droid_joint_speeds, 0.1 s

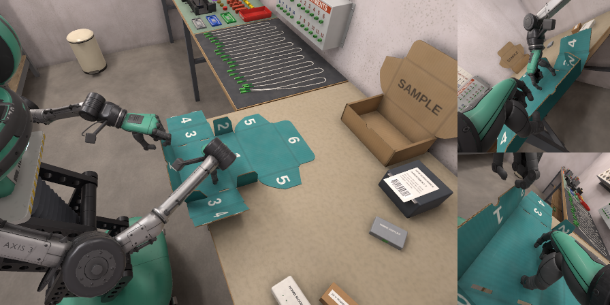R joints 45 21 -49 73 73 -70 -58, 497 -29 16, 1 0 -100, 5 100 0, 48, tips 16 4 123, 15 90 124, 6 44 74, -10 40 65, -22 39 59. L joints -18 19 -25 137 -5 -54 13, 365 62 77, 32 -11 -94, -88 34 -34, 15, tips 18 -25 106, 18 -66 107, 6 -44 67, -10 -41 58, -22 -41 53. Torso joints 341. Base. Camera 419 -531 693, 17 62 -76, 95 -30 -4

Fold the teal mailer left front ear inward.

[-0.01, 0.01, 0.00, 0.02, 0.00, 0.00, 0.01, 0.53, 0.000, 0.000, 0.000, 0.000, 0.000, 0.000, 0.000, 0.000, 0.000, 0.000, 0.000, 0.000, 0.000, 0.000, 0.000, -0.02, -0.01, -0.01, 0.01, -0.04, 0.02, 0.00, 0.65, -0.015, 0.047, 0.056, -0.008, -0.057, 0.050, 0.000, -0.003, 0.017, 0.001, -0.004, 0.023, 0.004, 0.003, 0.020, 0.000, 0.000, 0.000, 0.00]
